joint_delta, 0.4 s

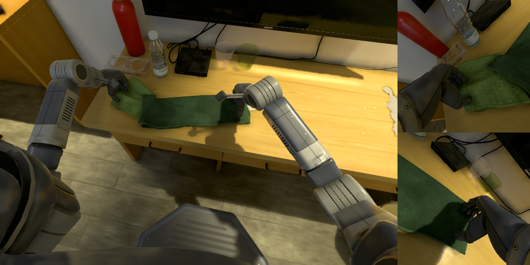R joints 18 40 -60 82 16 -69 30, 565 -37 517, 1 0 -100, 97 24 1, 56, tips 17 12 124, 21 83 126, 4 83 125, -13 84 121, -28 86 110. L joints 69 43 -60 79 46 -64 -15, 540 404 519, 1 0 -100, -100 9 -1, 40, tips 14 -18 125, 21 -71 125, 4 -75 125, -13 -75 122, -27 -78 110. Torso joints 260. Camera 97 14 1105, 49 10 -86, 20 -98 0

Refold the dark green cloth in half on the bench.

R538476496530492487486502t497497500i499499499m500499500r500500500l500500500 L519437479588380469631520t501509499i501483501m501492500r500494500l500494499
